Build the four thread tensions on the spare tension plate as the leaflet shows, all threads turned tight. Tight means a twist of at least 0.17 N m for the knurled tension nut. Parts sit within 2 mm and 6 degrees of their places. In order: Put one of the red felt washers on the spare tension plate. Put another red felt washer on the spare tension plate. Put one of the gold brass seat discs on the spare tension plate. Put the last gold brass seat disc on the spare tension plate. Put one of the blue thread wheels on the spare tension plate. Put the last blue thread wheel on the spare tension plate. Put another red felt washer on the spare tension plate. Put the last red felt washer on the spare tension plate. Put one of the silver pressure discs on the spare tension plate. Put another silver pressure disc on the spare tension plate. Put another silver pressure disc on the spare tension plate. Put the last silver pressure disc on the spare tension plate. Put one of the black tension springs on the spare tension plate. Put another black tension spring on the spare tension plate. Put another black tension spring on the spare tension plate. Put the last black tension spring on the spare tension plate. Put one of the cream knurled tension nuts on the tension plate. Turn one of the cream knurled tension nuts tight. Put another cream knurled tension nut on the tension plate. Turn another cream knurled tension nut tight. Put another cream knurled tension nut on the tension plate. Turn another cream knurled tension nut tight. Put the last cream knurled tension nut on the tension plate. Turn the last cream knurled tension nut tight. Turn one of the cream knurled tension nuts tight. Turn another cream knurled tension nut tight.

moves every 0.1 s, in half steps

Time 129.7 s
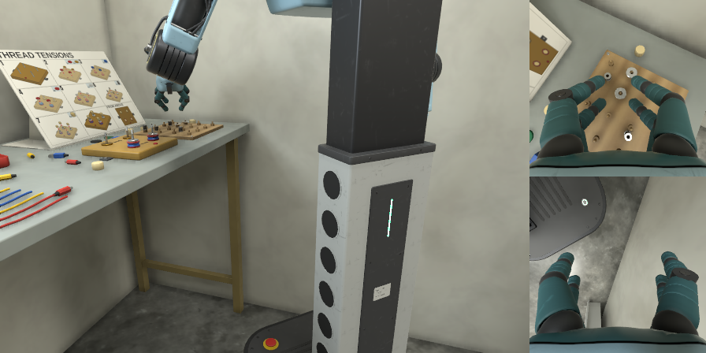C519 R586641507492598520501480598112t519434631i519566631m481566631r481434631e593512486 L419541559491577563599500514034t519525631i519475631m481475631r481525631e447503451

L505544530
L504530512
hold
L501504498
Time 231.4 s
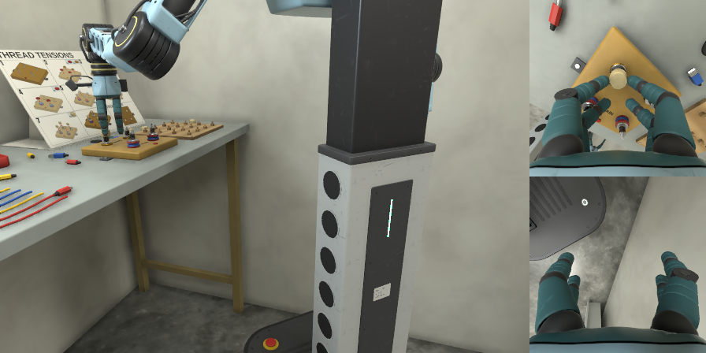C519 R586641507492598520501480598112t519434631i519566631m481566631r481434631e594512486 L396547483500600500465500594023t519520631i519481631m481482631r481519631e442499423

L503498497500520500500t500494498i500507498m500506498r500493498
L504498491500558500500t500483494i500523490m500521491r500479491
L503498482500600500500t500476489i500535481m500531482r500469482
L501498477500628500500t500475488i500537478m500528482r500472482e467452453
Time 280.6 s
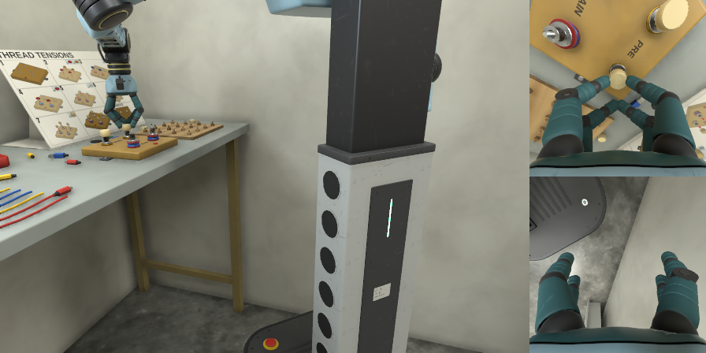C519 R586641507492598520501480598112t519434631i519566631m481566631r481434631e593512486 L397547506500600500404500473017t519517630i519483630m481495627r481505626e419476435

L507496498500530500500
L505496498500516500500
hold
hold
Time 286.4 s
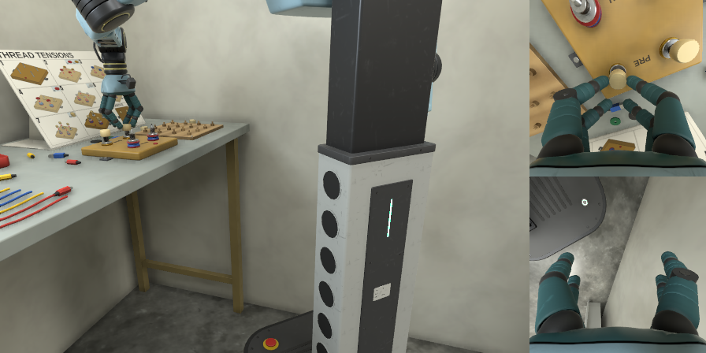C519 R586641507492598520501480598112t519434631i519566631m481566631r481434631e593512486 L395547505500600500430500429022t519519631i519481631m481484630r481517630e420477434

Lr500498501
Lt500495498i500507498m500505498r500495498
Lt500483494i500524490m500520490r500480490
Lt500496500i500499500m500501500r500500501
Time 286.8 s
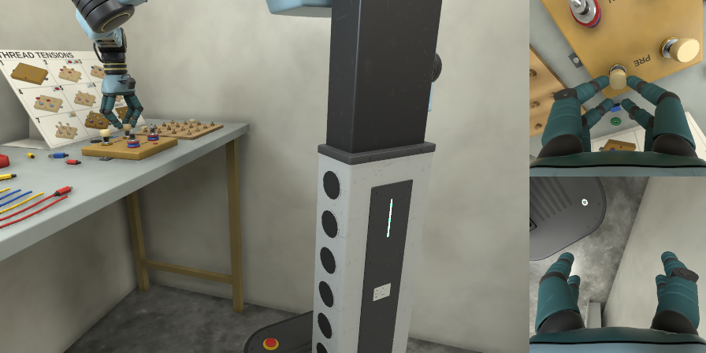C519 R586641507492598520501480598112t519434631i519566631m481566631r481434631e593512486 L395547505500600500429500429019t519518630i519482630m481490628r481510628e420478434

Lt500493498i500513496m500509497r500492497
Lt499483493i500528487m500519490r500481490
L502498501500502500500t499475486i500539475m500531478r500469477
L502498501500506500500i500538476r500472479
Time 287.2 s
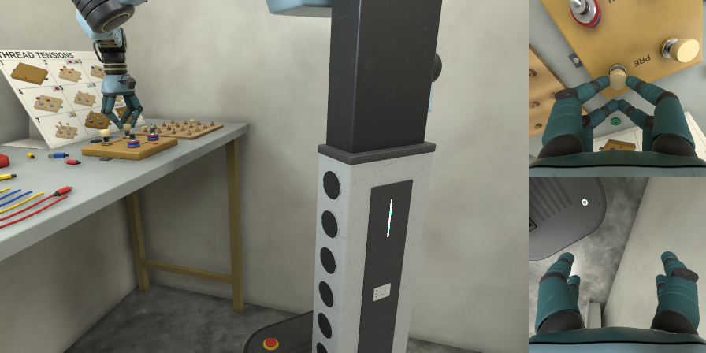C519 R586641507492598520501480598112t519434631i519566631m481566631r481434631e593512486 L395547505500600500429500429018t519517630i519483630m481495627r481505627e420478434

L506498502502520501500t500474486i500539475m500529479r500471478
L507496503502534501500t500475487r500471479
L509498504500550500500
L511498504499560502500
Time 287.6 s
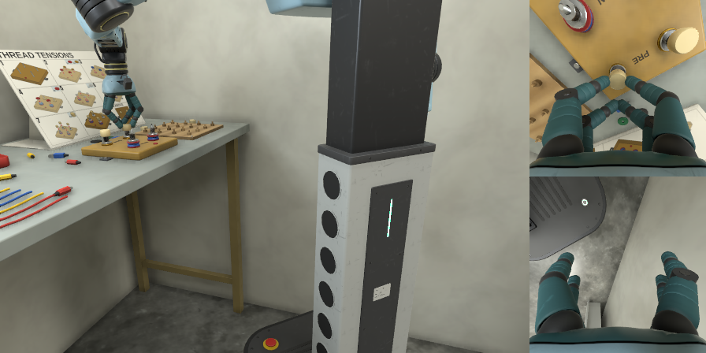C519 R586641507492598520501480598112t519434631i519566631m481566631r481434631e593512486 L395547505500600500418500443017t519517630i519483630m481496627r481505627e420477434

L513498505499564502500
L512496503500562500500
L512496503500556500500
L511498500500548500500
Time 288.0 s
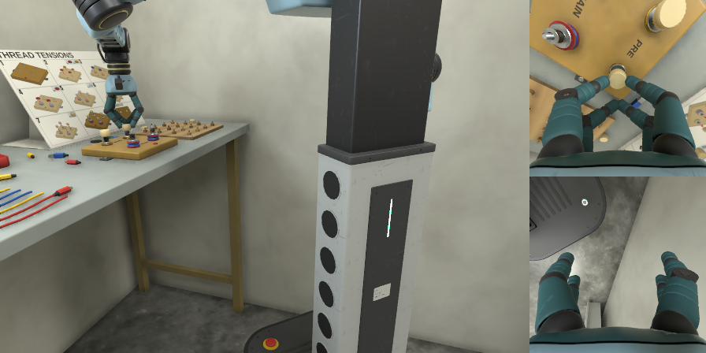C519 R586641507492598520501480598112t519434631i519566631m481566631r481434631e593512486 L397547506500600500403500476017t519516630i519483630m481496627r481505627e419476435

L510498497500532500500
hold
hold
hold
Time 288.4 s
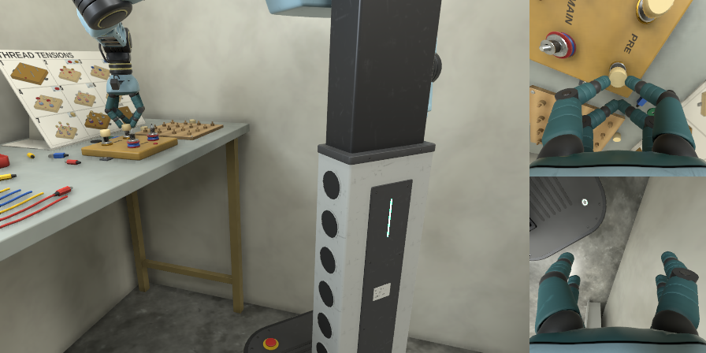C519 R586641507492598520501480598112t519434631i519566631m481566631r481434631e593512486 L397547507500600501401500490017t519516630i519483630m481496627r481505627e419476435

L504498495497502501500
L504498495497506501500
L507498494500520500500
L509498495500532500500
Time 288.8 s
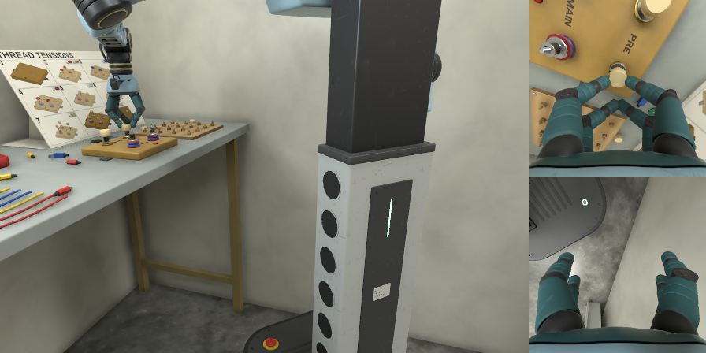C519 R586641507492598520501480598112t519434631i519566631m481566631r481434631e593512486 L398547507500600500400500494017t519517630i519483630m481496627r481505627e419476435

L509498495500542500500
L510498495500542500500
L508498497500530500500
hold
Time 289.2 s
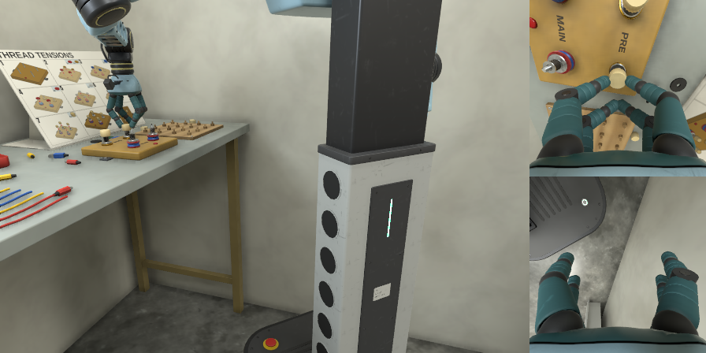C519 R586641507492598520501480598112t519434631i519566631m481566631r481434631e593512486 L399547506500600500401500516017t519517630i519483630m481496627r481505627e419475434

hold
hold
L503498497499504502500
L503498497499508502500
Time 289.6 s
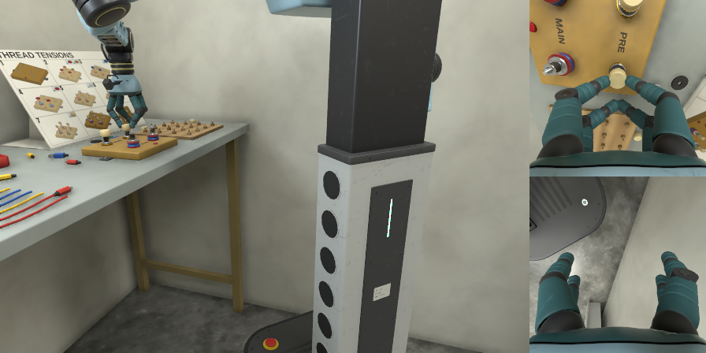C519 R586641507492598520501480598112t519434631i519566631m481566631r481434631e593512486 L399547506500600500402500519017t520517630i519483630m481496627r481505627e419475434

L506498496500522500500
L509498495500534500500
L509498495500544500500
L509498495500544500500
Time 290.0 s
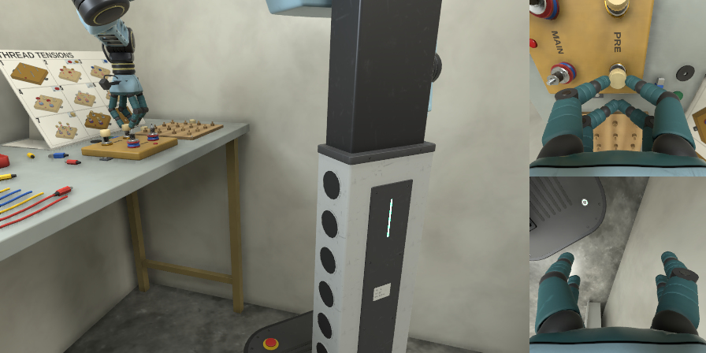C519 R586641507492598520501480598112t519434631i519566631m481566631r481434631e593512486 L400547506500600500407500537017t520517630i519483630m481496627r481505627e419474434

L506498496500532500500
L504498495
hold
hold
